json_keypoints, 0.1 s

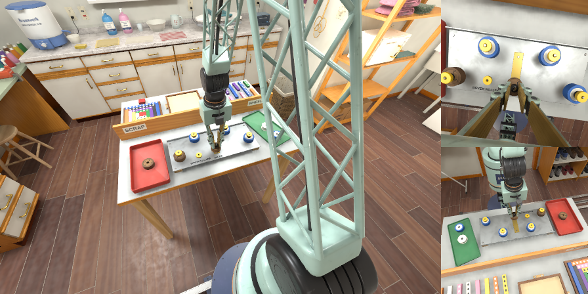R 600 15 69, 0 1 -100, 0 -100 -1, 23. Camera 53 184 707, 61 -22 -76, -33 -94 0
{"arm": {"points": [600.2, 13.9, 188.7, 599.9, 35.8, 68.8, 600.0, -6.8, 68.6]}}

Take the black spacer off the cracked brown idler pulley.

{"arm": {"points": [600.2, 13.9, 201.7, 599.8, 30.5, 81.8, 599.9, -1.5, 81.6]}}
